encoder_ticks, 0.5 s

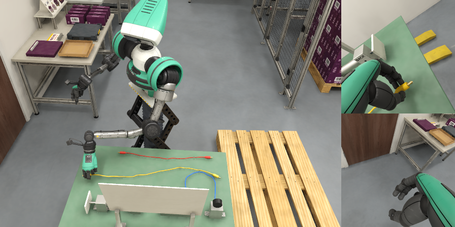R joints 6 41 -25 125 6 -115 129, 381 -294 137, 31 9 -95, -7 -99 -12, 27, tips 15 26 125, 24 68 126, 6 68 125, -10 40 66, -21 39 60. L joints 26 15 -27 80 -9 -90 82, 531 232 44, 0 -8 -100, -49 -87 6, 10, tips 15 -36 124, 23 -61 125, 6 -60 125, -10 -41 57, -21 -40 52. Torso joints 407. Base. Camera 769 1290 1380, -45 -61 -66, -82 57 3
2114,2519,1769,3475,2115,743,3521,27,15,26,125,24,68,126,6,68,125,-10,40,66,-21,39,60,2342,2216,1737,2954,1945,1025,2986,10,15,-36,124,23,-61,125,6,-60,125,-10,-41,57,-21,-40,52,407,0,0,2048

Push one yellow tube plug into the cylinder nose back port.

2114,2519,1769,3476,2115,743,3522,27,15,26,125,23,68,126,6,68,125,-10,40,66,-21,39,60,2323,2196,1822,3002,1936,914,3107,0,18,-61,113,22,-48,120,6,-47,119,-10,-43,56,-22,-41,51,407,0,0,2048
